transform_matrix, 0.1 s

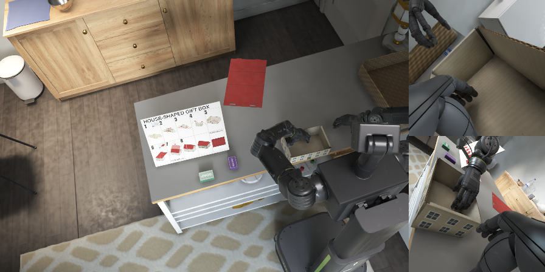R 436 -245 854, 10 8 -99, 61 79 13, 79, tips 13 -7 104, 17 85 105, 3 85 105, -11 85 102, -24 85 87. L 482 -32 771, 0 0 -100, 10 99 0, 78, tips 12 6 104, 17 -84 105, 4 -84 105, -11 -84 102, -23 -84 88. Base. Camera -323 552 2518, 51 -6 -86, -30 -95 -12
right matrix: -0.790 0.606 0.096 0.436 0.613 0.785 0.084 -0.245 -0.025 0.125 -0.992 0.854; gripper: 0.079; thumb: 0.013 -0.007 0.104; index: 0.017 0.085 0.105; middle: 0.003 0.085 0.105; ring: -0.011 0.085 0.102; little: -0.024 0.085 0.087
left matrix: -0.994 0.105 -0.001 0.482 0.105 0.994 -0.001 -0.032 0.001 -0.001 -1.000 0.771; gripper: 0.078; thumb: 0.012 0.006 0.104; index: 0.017 -0.084 0.105; middle: 0.004 -0.084 0.105; ring: -0.011 -0.084 0.102; little: -0.023 -0.084 0.088
base: 0.000 0.000 0.000

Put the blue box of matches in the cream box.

right matrix: -0.516 0.839 0.175 0.457 0.856 0.512 0.071 -0.323 -0.031 0.186 -0.982 0.853; gripper: 0.080; index: 0.017 0.086 0.106; ring: -0.011 0.086 0.102; little: -0.024 0.084 0.088
left matrix: -0.997 0.078 0.001 0.475 0.078 0.997 -0.002 -0.023 -0.001 -0.002 -1.000 0.793; gripper: 0.077; middle: 0.004 -0.084 0.106; little: -0.023 -0.085 0.088
